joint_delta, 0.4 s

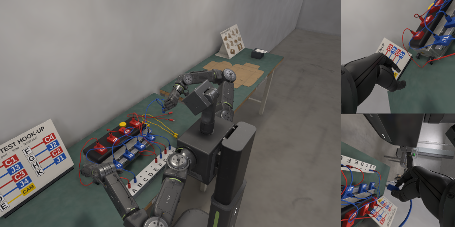R joints 135 65 -103 132 150 -42 -95, 345 -60 358, 56 56 -62, -69 72 2, 2, tips 15 30 104, 13 50 105, 6 38 52, -8 36 47, -18 35 42. L joints 99 116 -81 131 88 -53 -1, 380 429 235, 30 12 -95, -92 29 -25, 15, tips 12 -20 104, 13 -58 105, 5 -36 62, -8 -34 56, -18 -33 50. Torso joints 653. Base. Camera -352 850 1137, 48 -66 -58, -81 -59 1

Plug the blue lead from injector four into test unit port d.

R488386479540420650591498t501519492i504481492m500499501r500500500l501499501 L500501499500501501499500t500500500i500500500m500500500r500500500l500500500 B500500500
